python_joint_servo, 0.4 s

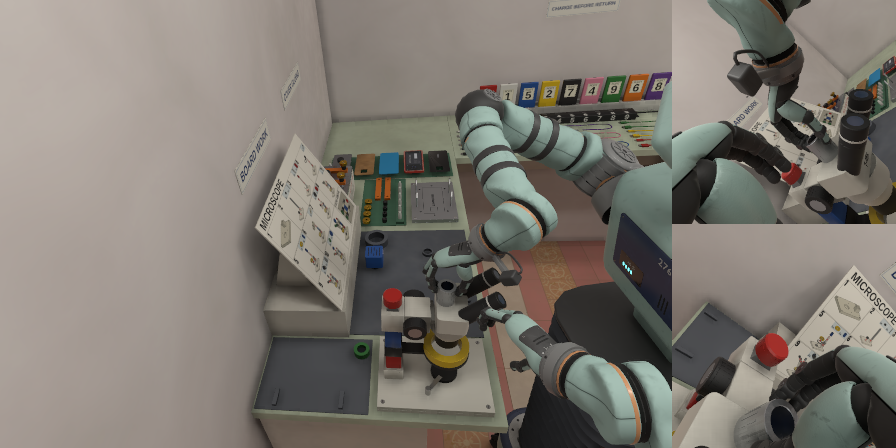R joints 125 40 -86 109 124 -121 161, 461 -17 1090, 4 -1 -100, 89 -46 4, 29, tips 12 19 105, 19 60 106, 3 60 105. L joints 51 79 -16 128 122 -55 8, 420 135 1124, 20 -43 -88, -36 81 -47, 54, tips 12 -6 105, 17 -73 105, 3 -73 105. Torso joints 221. Base. Camera 623 505 1681, 3 -79 -62, -99 5 -12
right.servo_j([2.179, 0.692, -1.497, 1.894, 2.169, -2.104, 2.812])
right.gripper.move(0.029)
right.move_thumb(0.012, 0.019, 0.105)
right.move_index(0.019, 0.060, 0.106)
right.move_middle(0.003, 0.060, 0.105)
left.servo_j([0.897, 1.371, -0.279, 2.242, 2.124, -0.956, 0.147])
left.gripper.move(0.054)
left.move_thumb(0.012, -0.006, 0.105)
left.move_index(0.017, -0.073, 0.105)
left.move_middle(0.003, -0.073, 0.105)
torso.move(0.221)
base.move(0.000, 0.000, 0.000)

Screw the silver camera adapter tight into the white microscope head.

right.servo_j([2.089, 0.742, -1.402, 1.960, 2.051, -2.068, 2.636])
right.gripper.move(0.035)
right.move_thumb(0.012, 0.015, 0.105)
right.move_index(0.019, 0.062, 0.105)
right.move_middle(0.003, 0.064, 0.106)
left.servo_j([0.900, 1.369, -0.283, 2.242, 2.122, -0.957, 0.150])
left.move_thumb(0.013, -0.006, 0.105)
left.move_middle(0.003, -0.072, 0.105)
